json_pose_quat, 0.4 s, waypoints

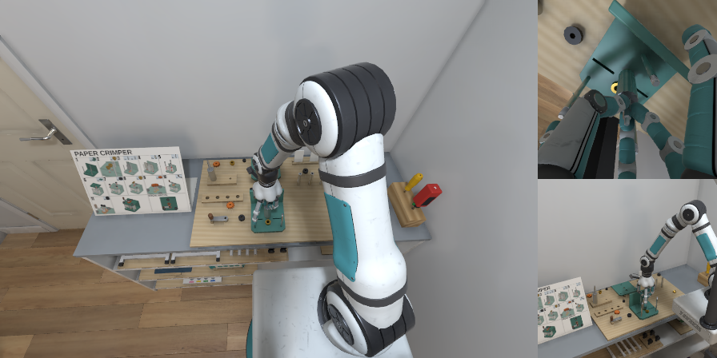R 460 168 137, -1 -1 -100, -27 -96 1, 4, tips 0 -9 146, 89 -29 145, 6 8 147, -7 8 146, -89 -29 145. Base. Camera 16 185 905, 59 -3 -81, -5 -100 0
{"arm": {"position": [0.460, 0.168, 0.137], "rotation": [0.005, 0.991, -0.136, -0.003], "gripper": 0.004, "thumb": [0.000, -0.009, 0.146], "index": [0.089, -0.029, 0.145], "middle": [0.006, 0.008, 0.147], "ring": [-0.007, 0.008, 0.146], "little": [-0.089, -0.029, 0.145]}, "base": [0.000, 0.000, 0.000]}

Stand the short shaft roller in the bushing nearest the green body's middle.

{"arm": {"position": [0.460, 0.168, 0.134], "rotation": [0.004, 0.991, -0.136, -0.002], "gripper": 0.000, "thumb": [0.000, -0.004, 0.143], "middle": [0.002, 0.004, 0.144], "ring": [-0.003, 0.003, 0.143]}}
